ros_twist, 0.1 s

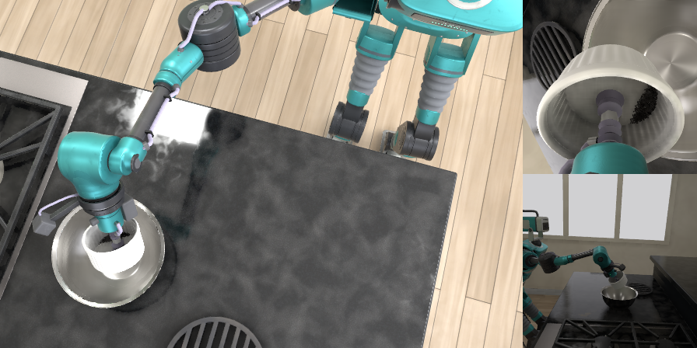R 658 -433 126, 55 26 -79, -31 -82 -48, 0. Camera 734 -176 1060, -27 -7 -96, -28 96 0

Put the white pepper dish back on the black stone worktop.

twist: {linear: {x: -0.174, y: 0.129, z: 0.032}, angular: {x: -0.30, y: 0.45, z: 0.14}}
gripper: {position: 0.000}
